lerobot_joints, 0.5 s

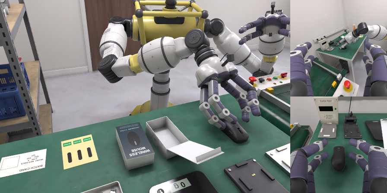R joints 82 6 -56 80 -150 75 -49, 1021 77 873, 81 27 -53, 32 -95 1, 78, tips 29 -52 234, 29 51 235, -29 55 234, -29 -56 234. L joints 31 47 23 140 -102 71 -92, 616 381 1046, 81 -58 -7, -58 -78 -24, 202, tips 29 117 235, 29 -117 234, -29 -117 234, -29 117 234. Torso joints 311. Camera 1550 -310 1306, -84 9 -54, 9 100 3
{"right_j1.pos": 81.9, "right_j2.pos": 6.2, "right_j3.pos": -56.4, "right_j4.pos": 80.1, "right_j5.pos": -149.8, "right_j6.pos": 74.9, "right_j7.pos": -48.9, "right_grip.pos": 38, "right_thumb_x.pos": 29.5, "right_thumb_y.pos": -51.9, "right_thumb_z.pos": 234.4, "right_index_x.pos": 29.5, "right_index_y.pos": 51.2, "right_index_z.pos": 234.7, "right_middle_x.pos": -29.5, "right_middle_y.pos": 54.8, "right_middle_z.pos": 233.7, "right_ring_x.pos": -29.5, "right_ring_y.pos": -56.4, "right_ring_z.pos": 234.3, "left_j1.pos": 31.4, "left_j2.pos": 47.2, "left_j3.pos": 22.9, "left_j4.pos": 140.4, "left_j5.pos": -101.6, "left_j6.pos": 70.6, "left_j7.pos": -91.7, "left_grip.pos": 100, "left_thumb_x.pos": 29.5, "left_thumb_y.pos": 116.9, "left_thumb_z.pos": 234.5, "left_index_x.pos": 29.5, "left_index_y.pos": -116.9, "left_index_z.pos": 234.5, "left_middle_x.pos": -29.5, "left_middle_y.pos": -116.9, "left_middle_z.pos": 234.5, "left_ring_x.pos": -29.5, "left_ring_y.pos": 116.9, "left_ring_z.pos": 234.5, "t1.pos": 311.1}

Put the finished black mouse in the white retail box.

{"right_j1.pos": 81.6, "right_j2.pos": 6.7, "right_j3.pos": -56.5, "right_j4.pos": 81.4, "right_j5.pos": -149.7, "right_j6.pos": 75.4, "right_j7.pos": -48.4, "right_grip.pos": 39, "right_thumb_x.pos": 29.5, "right_thumb_y.pos": -52.1, "right_thumb_z.pos": 234.4, "right_index_x.pos": 29.5, "right_index_y.pos": 51.5, "right_index_z.pos": 234.7, "right_middle_x.pos": -29.5, "right_middle_y.pos": 52.7, "right_middle_z.pos": 234.5, "right_ring_x.pos": -29.5, "right_ring_y.pos": -52.3, "right_ring_z.pos": 234.5, "left_j1.pos": 31.3, "left_j2.pos": 47.1, "left_j3.pos": 22.9, "left_j4.pos": 140.4, "left_j5.pos": -101.6, "left_j6.pos": 70.5, "left_j7.pos": -91.7, "left_grip.pos": 100, "left_thumb_x.pos": 29.5, "left_thumb_y.pos": 116.9, "left_thumb_z.pos": 234.5, "left_index_x.pos": 29.5, "left_index_y.pos": -116.9, "left_index_z.pos": 234.5, "left_middle_x.pos": -29.5, "left_middle_y.pos": -116.9, "left_middle_z.pos": 234.5, "left_ring_x.pos": -29.5, "left_ring_y.pos": 116.9, "left_ring_z.pos": 234.5, "t1.pos": 311.1}
